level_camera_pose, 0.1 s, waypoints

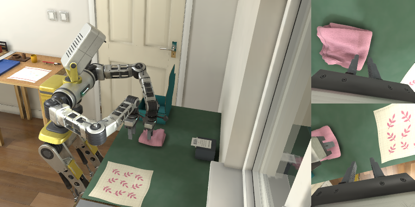R -83 972 1303, 0 100 0, -28 1 -96, 41. L 18 1059 1412, -1 100 1, -26 1 -96, 27. Base. Camera 1124, 2 51 86, 100 -5 0
R479743576500600500472501404041 L504765603499600501474501404027 B500500500

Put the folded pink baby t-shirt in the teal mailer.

R479743576500600500472500404041 L505769601500600500474500403027 B500501500
